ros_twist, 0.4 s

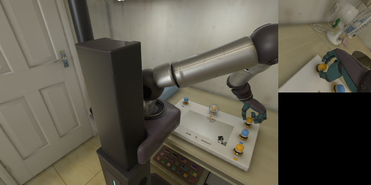R 497 -320 75, 0 0 -100, 29 -96 0, 31, tips 15 24 124, 24 70 125, 6 70 125, -10 40 66, -21 39 59. Base. Camera -315 -300 606, 64 59 -49, 65 -75 -5

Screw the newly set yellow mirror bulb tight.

twist: {linear: {x: -0.002, y: 0.001, z: -0.002}, angular: {x: 0.00, y: 0.00, z: 1.74}}
gripper: {position: 0.031}
thumb: {thumb_x: 0.000, thumb_y: 0.000, thumb_z: 0.000}
index: {index_x: 0.000, index_y: 0.000, index_z: 0.000}
middle: {middle_x: 0.000, middle_y: 0.000, middle_z: 0.000}
ring: {ring_x: 0.000, ring_y: 0.000, ring_z: 0.000}
little: {little_x: 0.000, little_y: 0.000, little_z: 0.000}
cmd_vel: {linear: {x: 0.000, y: 0.000}, angular: {z: 0.000}}
